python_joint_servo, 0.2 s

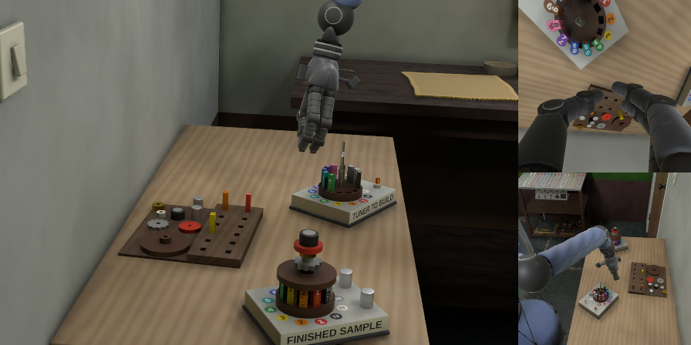R joints 126 40 -123 118 -55 12 66, 730 -141 176, 19 22 -96, -23 96 18, 21, tips 0 -14 177, 15 20 178, -15 39 178. Torso joints 564. Base. Camera 789 1602 718, 2 -94 -33, -100 -3 4
arm.servo_j([2.201, 0.699, -2.142, 2.062, -0.954, 0.215, 1.143])
arm.gripper.move(0.021)
arm.move_thumb(0.000, -0.014, 0.177)
arm.move_index(0.015, 0.020, 0.178)
arm.move_middle(-0.015, 0.039, 0.178)
torso.move(0.564)
base.move(0.000, 0.000, 0.000)

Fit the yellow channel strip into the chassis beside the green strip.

arm.servo_j([2.211, 0.674, -2.195, 1.980, -0.875, 0.349, 0.753])
arm.move_index(0.015, 0.020, 0.179)
